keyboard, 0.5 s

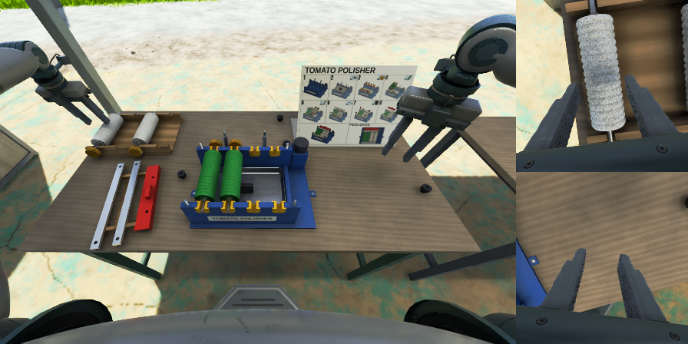R 378 379 358, 0 100 0, 89 0 -46, 42. L -638 472 621, -1 98 21, 100 0 4, 60. Base. Head 0 52. Camera 566, 0 79 61, 100 0 0

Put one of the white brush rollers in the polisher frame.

L> f27 z10
